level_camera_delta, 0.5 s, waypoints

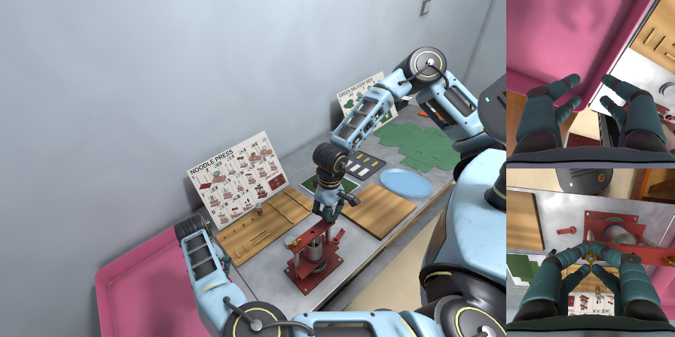R 132 603 497, 0 100 0, -76 0 -65, 0, tips 19 -7 131, 19 8 131, -19 8 131, -19 -6 131. L -226 657 359, 0 100 0, 50 0 87, 28, tips 18 22 131, 19 -22 131, -19 -23 131, -19 23 131. Base. Camera 832, -11 61 79, 98 17 0

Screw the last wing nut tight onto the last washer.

R499500500500506500537t500479500i500517500m500519500r500480500 L500500499500500500501t500500500i500500500m500500500r500500500 B500500500
